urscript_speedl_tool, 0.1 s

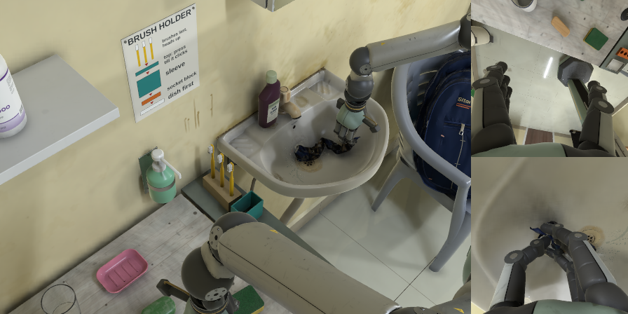R 367 1204 1147, 5 100 9, -71 9 -70, 0, tips 0 -6 143, 23 -5 144, 0 11 149, -23 -5 144. L -29 920 383, 0 100 0, 53 0 85, 126, tips 0 76 145, 23 -74 147, 0 -74 147, -23 -74 147. Base. Camera 1259, 1 75 66, 100 -1 0

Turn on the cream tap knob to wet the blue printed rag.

speedl(in_tool([0.009, 0.061, 0.134, 0.09, 0.06, -0.01]), a=5) # right
rq_move(255) # right
set_thumb([0.000, 0.000, 0.000]) # right
set_index([0.000, 0.000, 0.000]) # right
set_middle([0.000, 0.000, 0.000]) # right
set_ring([0.000, 0.000, 0.000]) # right
speedl(in_tool([0.007, -0.002, 0.004, 0.00, 0.00, 0.00]), a=5) # left
rq_move(0) # left
set_thumb([0.000, 0.000, 0.000]) # left
set_index([0.000, 0.000, 0.000]) # left
set_middle([0.000, 0.000, 0.000]) # left
set_ring([0.000, 0.000, 0.000]) # left
set_base([0.000, 0.000, 0.00])
